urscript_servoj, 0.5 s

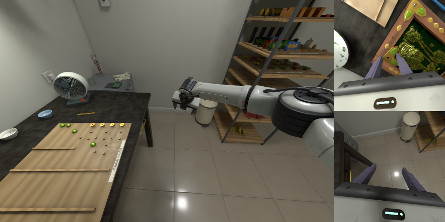R joints 92 4 -108 58 -108 59 79, 688 -20 86, 52 0 -85, -22 -97 -14, 96. L joints 89 129 -96 69 94 -84 76, 1 762 84, 1 -1 -100, -69 -73 0, 51. Torso joints 298. Base. Camera 153 12 526, 75 10 -65, 14 -99 0
servoj([1.6033, 0.0623, -1.8886, 1.0122, -1.8784, 1.0241, 1.3801]) # right
rq_move(64) # right
servoj([1.5536, 2.2547, -1.6759, 1.2009, 1.6346, -1.4649, 1.3237]) # left
rq_move(154) # left
set_torso([0.298])
set_base([0.000, 0.000, 0.0000])

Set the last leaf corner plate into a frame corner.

servoj([1.5527, 2.2482, -1.6812, 1.1349, 1.6326, -1.4613, 1.3172]) # left
rq_move(173) # left
